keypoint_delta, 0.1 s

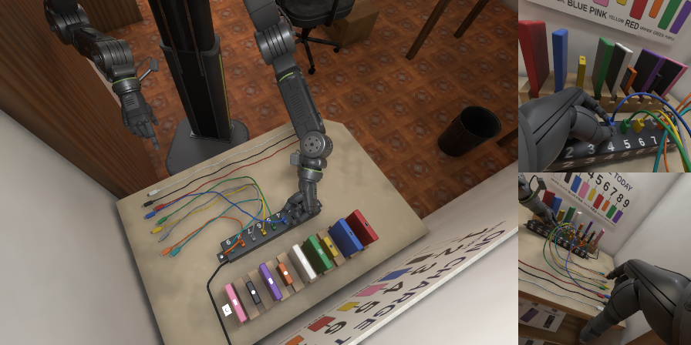R -265 617 402, 21 95 -21, 25 -26 -93, 60, tips 13 -11 103, 13 88 104, 5 36 63, -9 33 56, -18 33 50. L 76 696 197, -69 59 -42, -56 -8 82, 3, tips 14 -29 104, 13 -51 105, 6 -37 53, -9 -36 47, -19 -35 43. Base. Camera 759, 1 90 43, 100 -1 0

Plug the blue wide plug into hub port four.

R500500499499502505501499497t500500500i500501500m501500500r500500500l500500500 L497506501503501496498500503t502468482i507533481m500500501r500500500l500500500 B500500500
